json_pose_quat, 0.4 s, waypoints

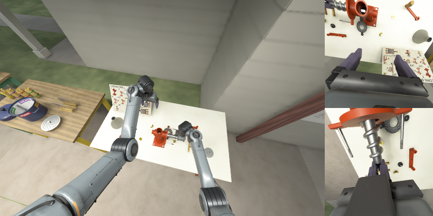R 501 -63 190, -1 2 -100, 100 1 -1, 12. L 620 194 398, 0 0 -100, 0 100 0, 94. Base. Camera 227 15 1034, 52 12 -85, 22 -98 0
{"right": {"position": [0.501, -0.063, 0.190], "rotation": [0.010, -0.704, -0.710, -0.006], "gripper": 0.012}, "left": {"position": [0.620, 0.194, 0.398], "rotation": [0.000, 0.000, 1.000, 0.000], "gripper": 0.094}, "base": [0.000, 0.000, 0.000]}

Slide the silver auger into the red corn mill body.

{"right": {"position": [0.501, -0.032, 0.192], "rotation": [0.015, -0.703, -0.711, -0.011], "gripper": 0.000}, "left": {"position": [0.620, 0.194, 0.399]}}
